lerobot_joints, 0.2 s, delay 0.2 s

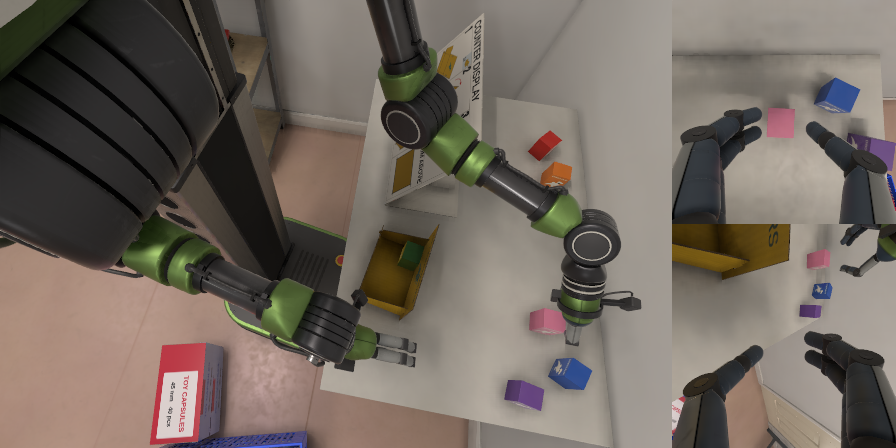R joints 4 -37 131 2 -85 -14, 355 -210 158, 75 14 -64, 63 12 76, 45, tips 0 -32 145, 12 30 147, -12 30 147. L joints -19 23 68 34 -57 93, 673 -14 120, 42 3 -91, 6 -100 0, 48, tips 0 33 145, 12 -32 146, -12 -32 146. Torso joints 748. Base. Camera 255 -287 844, -12 37 -92, 94 35 2
{"right_j1.pos": 3.9, "right_j2.pos": -36.7, "right_j3.pos": 131.2, "right_j4.pos": 2.3, "right_j5.pos": -84.9, "right_j6.pos": -14.2, "right_grip.pos": 36, "right_thumb_x.pos": 0.0, "right_thumb_y.pos": -31.8, "right_thumb_z.pos": 145.4, "right_index_x.pos": 11.5, "right_index_y.pos": 30.4, "right_index_z.pos": 146.9, "right_middle_x.pos": -11.5, "right_middle_y.pos": 30.3, "right_middle_z.pos": 146.9, "left_j1.pos": -19.0, "left_j2.pos": 22.6, "left_j3.pos": 67.9, "left_j4.pos": 33.8, "left_j5.pos": -57.1, "left_j6.pos": 93.3, "left_grip.pos": 38, "left_thumb_x.pos": 0.0, "left_thumb_y.pos": 33.1, "left_thumb_z.pos": 145.0, "left_index_x.pos": 11.5, "left_index_y.pos": -32.2, "left_index_z.pos": 146.5, "left_middle_x.pos": -11.5, "left_middle_y.pos": -32.1, "left_middle_z.pos": 146.5, "t1.pos": 747.6, "forward.pos": 0.0, "left.pos": 0.0, "turn_left.pos": 0.0}

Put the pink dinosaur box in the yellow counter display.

{"right_j1.pos": 4.0, "right_j2.pos": -36.7, "right_j3.pos": 131.9, "right_j4.pos": 2.3, "right_j5.pos": -85.5, "right_j6.pos": -14.2, "right_grip.pos": 36, "right_thumb_x.pos": 0.0, "right_thumb_y.pos": -31.5, "right_thumb_z.pos": 145.3, "right_index_x.pos": 11.5, "right_index_y.pos": 30.1, "right_index_z.pos": 146.8, "right_middle_x.pos": -11.5, "right_middle_y.pos": 30.0, "right_middle_z.pos": 146.8, "left_j1.pos": -19.0, "left_j2.pos": 22.5, "left_j3.pos": 68.7, "left_j4.pos": 33.6, "left_j5.pos": -57.7, "left_j6.pos": 93.7, "left_grip.pos": 38, "left_thumb_x.pos": 0.0, "left_thumb_y.pos": 32.9, "left_thumb_z.pos": 145.1, "left_index_x.pos": 11.5, "left_index_y.pos": -32.0, "left_index_z.pos": 146.5, "left_middle_x.pos": -11.5, "left_middle_y.pos": -31.9, "left_middle_z.pos": 146.5, "t1.pos": 738.8, "forward.pos": 0.0, "left.pos": -0.2, "turn_left.pos": 0.0}
